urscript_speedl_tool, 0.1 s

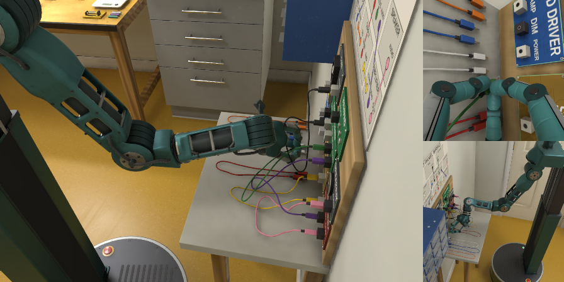R 179 684 681, 70 62 36, 67 -39 -63, 4, tips 0 -14 152, 3 2 148, -11 7 151. Camera 746, -4 69 72, 100 6 0

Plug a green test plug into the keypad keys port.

speedl(in_tool([-0.002, -0.002, -0.012, 0.00, 0.00, 0.00]), a=5)
rq_move(255)
set_thumb([0.000, 0.000, 0.000])
set_index([0.000, 0.000, 0.000])
set_middle([0.000, 0.000, 0.000])
